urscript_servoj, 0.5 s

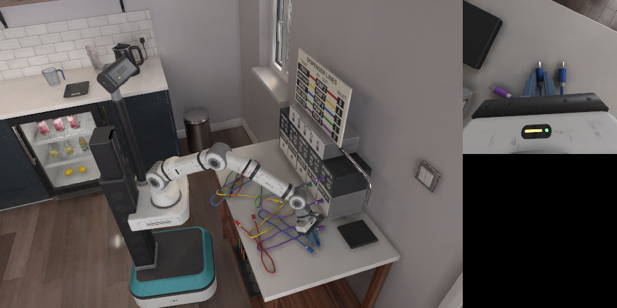R joints 30 53 64 -15 37 29, 728 -421 797, 31 -35 -88, -75 -66 0, 15. Torso joints 347. Base. Camera 334 -1244 1997, 6 78 -63, 99 -12 -6
servoj([0.5191, 0.9235, 1.1162, -0.2569, 0.6490, 0.5028])
rq_move(221)
set_torso([0.347])
set_base([0.000, 0.000, 0.0000])

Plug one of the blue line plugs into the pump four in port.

servoj([0.5205, 0.7819, 1.1795, -0.2442, 0.6747, 0.4681])
rq_move(254)
